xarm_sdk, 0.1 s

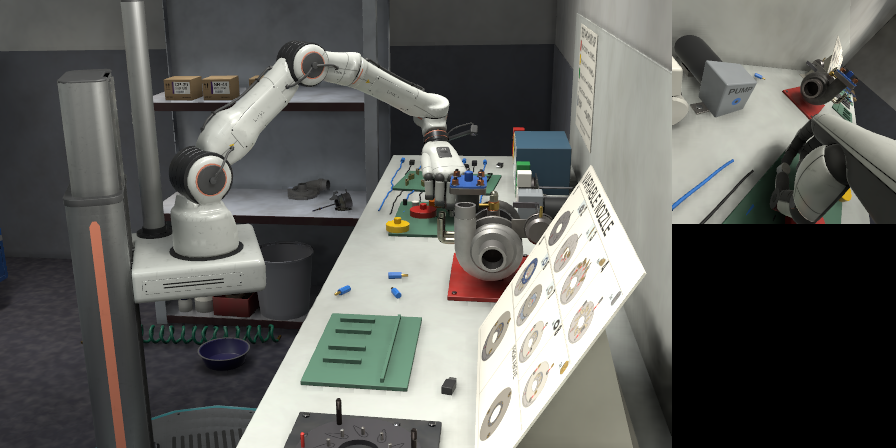R 687 84 835, -1 -6 -100, -6 -100 6, 3, tips 24 48 154, 25 83 157, 9 62 95, -14 57 85, -30 57 76. Base. Camera 27 -1835 1450, 17 94 -30, 98 -19 -3
arm.set_servo_cartesian([687.0, 83.8, 834.7, 176.5, 0.3, -3.3])
arm.set_gripper_position(20)
arm.move_thumb(24.3, 47.8, 154.2)
arm.move_index(25.4, 83.0, 156.8)
arm.move_middle(9.4, 61.7, 95.0)
arm.move_ring(-13.7, 57.4, 85.0)
arm.move_little(-29.7, 57.1, 76.5)
base.move(0.0, 0.0, 0.0)

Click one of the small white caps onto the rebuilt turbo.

arm.set_servo_cartesian([686.7, 83.9, 841.7, 176.4, 0.4, -3.4])
arm.set_gripper_position(0)
arm.move_thumb(24.8, 54.0, 151.9)
arm.move_index(26.5, 76.1, 154.0)
arm.move_middle(9.4, 61.7, 91.0)
arm.move_ring(-13.7, 58.4, 81.0)
arm.move_little(-29.5, 57.7, 74.3)
